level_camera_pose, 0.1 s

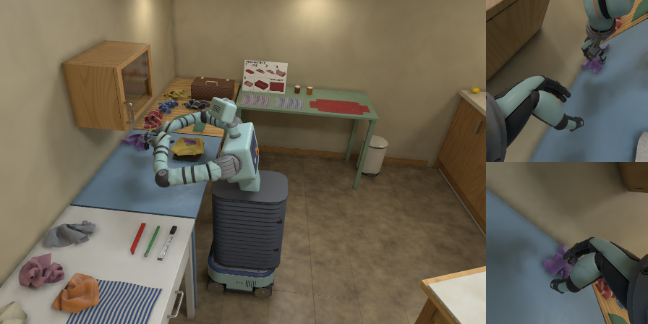R -565 1137 1995, -30 94 14, -85 -33 40, 45, tips 13 11 104, 18 68 105, 3 68 105. L -503 1076 1776, -23 95 19, 75 30 -59, 45, tips 13 -11 105, 18 -68 105, 3 -67 105. Base. Camera 1227, 3 54 84, 100 -5 0
R359784749470594514415467540045t500500500i500500500m500500500 L374769694477595519575530441045t500500500i500500500m500500500 B500500500

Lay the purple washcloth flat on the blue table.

R358785750470594515416466542045 L374769695476595519574531441044
